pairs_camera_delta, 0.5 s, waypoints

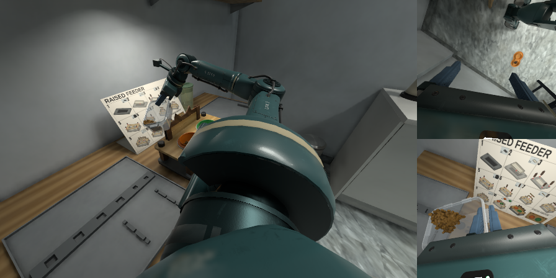R -214 -162 659, -66 51 55, 0 -73 68, 12. L -325 459 -173, -1 80 60, 99 8 -10, 110. Base. Head -73 37. Camera 536, 0 -80 -60

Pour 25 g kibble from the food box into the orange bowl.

R: position x=-107 y=+74 z=-11 rotation rx=-3.4 ry=+4.3 rz=+9.6 grip=-12 | L: position x=+0 y=+0 z=+0 | base forward=+0 left=+0 turn_left=+0.0
